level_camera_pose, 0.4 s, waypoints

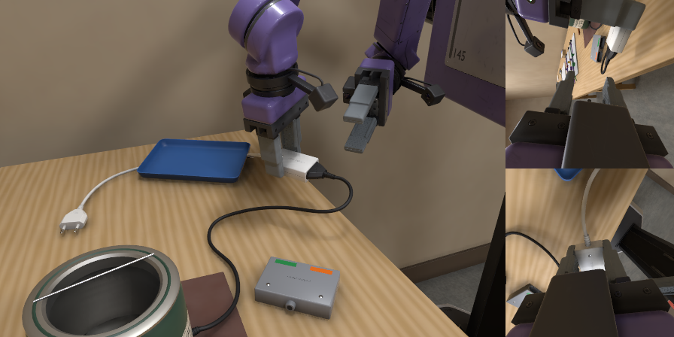R 39 272 575, 12 98 18, 59 -21 78, 39. L 145 224 566, -46 34 -82, 16 94 30, 46. Camera 344, -1 45 90, 100 3 0
R510568394512598518559479578039 L536556391454534418516594530046

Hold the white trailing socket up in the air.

R511561394515595526549470582029 L530559394452531418516595526046
